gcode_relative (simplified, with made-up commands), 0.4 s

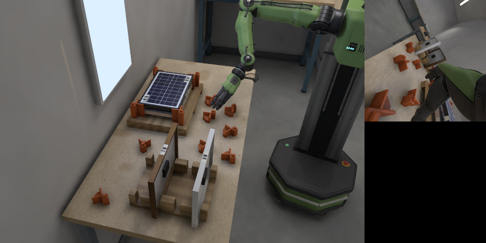R 488 -478 91, 29 -47 -83, 96 17 24, 96, tips 15 -12 123, 21 103 125, 4 107 125, -12 107 122. Base. Camera 1624 -70 972, -68 -36 -64, -46 89 0

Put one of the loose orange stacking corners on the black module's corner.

G91 G1 X31.9 Y26.0 Z10.5 A19.2 B0.8 C-3.9 S96.0
